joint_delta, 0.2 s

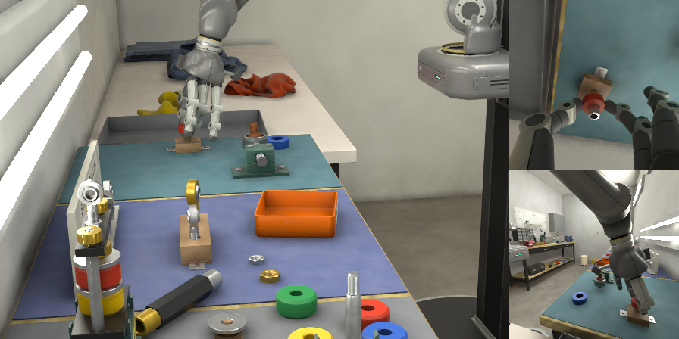R joints 20 44 25 92 -27 35 -104, 744 3 918, 31 11 -94, -26 97 3, 35, tips 0 -31 175, 30 94 177, 0 27 178, -30 94 177. Torso joints 770. Camera 839 1960 1399, -12 -95 -29, -99 14 -3

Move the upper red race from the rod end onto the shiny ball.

R499502499500500497501485t500514496i500500500m500478493r500500500
